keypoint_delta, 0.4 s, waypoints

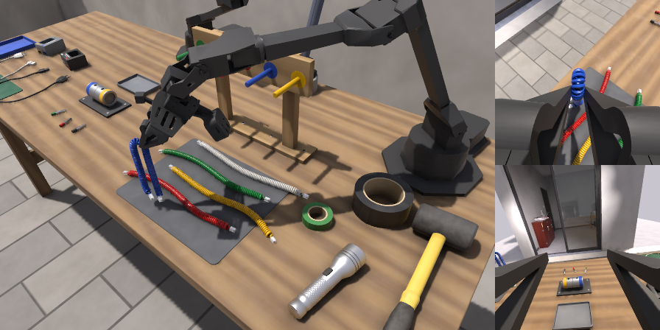R -361 250 1239, -65 8 -75, -75 6 66, 66. L -219 408 549, -62 78 2, 6 2 100, 13. Camera 580, -4 66 75, 100 6 0

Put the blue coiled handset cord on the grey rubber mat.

R500500500500500500500500500 L516548486502503492504504501
